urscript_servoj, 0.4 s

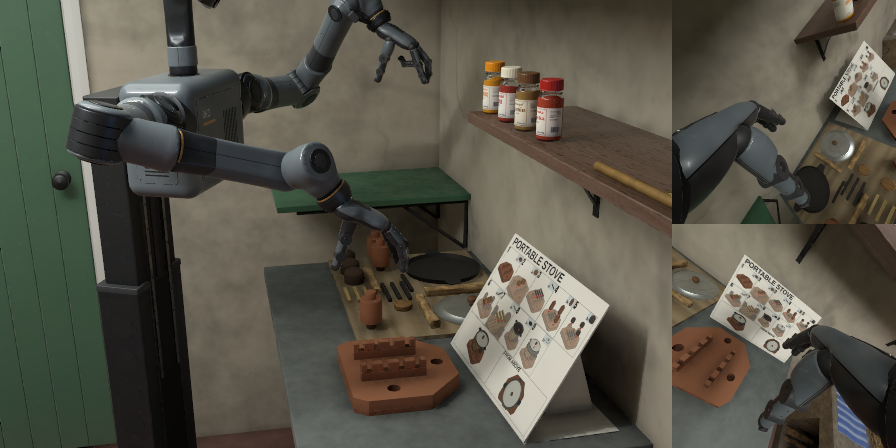R joints 53 96 -67 131 64 -40 40, 528 -247 330, -1 0 -100, 92 40 0, 96, tips 17 -13 122, 29 106 123, 6 107 125, -18 107 121. L joints 16 81 28 128 85 -101 37, 457 360 588, 0 0 -100, -100 0 0, 96, tips 17 13 122, 29 -106 123, 6 -107 125, -13 -39 73. Torso joints 816. Base. Camera 888 -1569 845, -29 91 -31, 96 29 -3
servoj([0.9267, 1.6794, -1.1637, 2.2925, 1.1141, -0.6949, 0.6976]) # right
rq_move(0) # right
set_thumb([0.017, -0.013, 0.122]) # right
set_index([0.029, 0.106, 0.123]) # right
set_middle([0.006, 0.107, 0.125]) # right
set_ring([-0.018, 0.107, 0.121]) # right
servoj([0.2855, 1.4061, 0.4804, 2.2275, 1.4770, -1.7690, 0.6504]) # left
rq_move(0) # left
set_thumb([0.017, 0.013, 0.122]) # left
set_index([0.029, -0.106, 0.123]) # left
set_middle([0.006, -0.107, 0.125]) # left
set_ring([-0.013, -0.039, 0.073]) # left
set_torso([0.816])
set_base([0.000, 0.000, 0.0000])

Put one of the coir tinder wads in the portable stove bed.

servoj([0.9297, 1.6732, -1.1638, 2.2826, 1.1241, -0.6947, 0.6837]) # right
set_index([0.029, 0.106, 0.124]) # right
servoj([0.2735, 1.3975, 0.4663, 2.2419, 1.4592, -1.7536, 0.6577]) # left
rq_move(12) # left
set_thumb([0.017, 0.005, 0.123]) # left
set_index([0.029, -0.099, 0.124]) # left
set_middle([0.006, -0.099, 0.125]) # left
set_ring([-0.013, -0.040, 0.067]) # left
set_base([0.000, 0.000, -0.0006])
